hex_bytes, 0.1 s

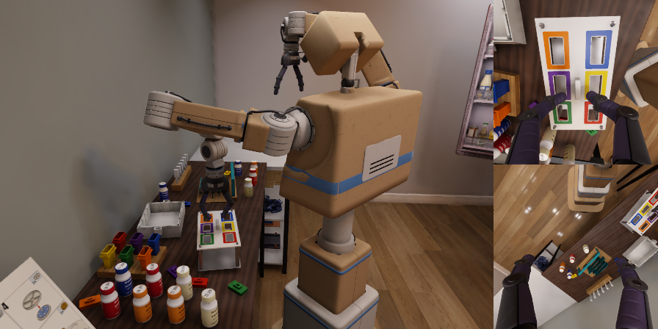R 171 171 1331, -2 100 1, -78 0 -63, 126, tips 0 -74 146, 0 74 147. L -110 545 974, -2 100 0, 99 2 15, 30, tips 0 25 146, 0 -22 147. Base. Camera 683, 0 35 94, 100 1 0

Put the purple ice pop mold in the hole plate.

80080080080080080000080080080080080080080B7677D17FF800747877800800800800800800800800800
